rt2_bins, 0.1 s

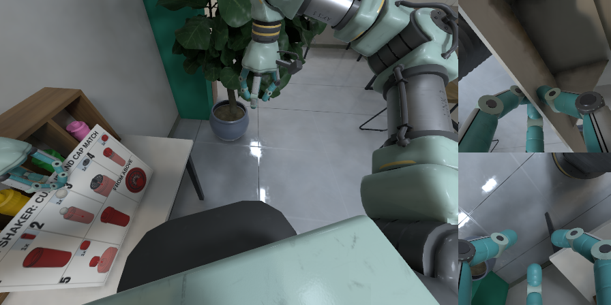R 473 -201 1176, 0 0 -100, 0 100 0, 43, tips 0 -30 147, 25 15 146, -26 15 147. L 388 364 1078, -7 -22 -97, 35 91 -23, 0, tips 0 11 145, 5 -3 146, -5 -2 146. Base. Head -15 52. Camera 99 -18 1439, 59 -16 -79, -26 -97 0

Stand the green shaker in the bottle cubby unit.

0 128 128 128 128 128 128 177 128 128 128 128 128 128 128 128 128 131 137 124 128 128 128 222 128 128 128 128 128 128 128 128 128 128 128 128 128 128
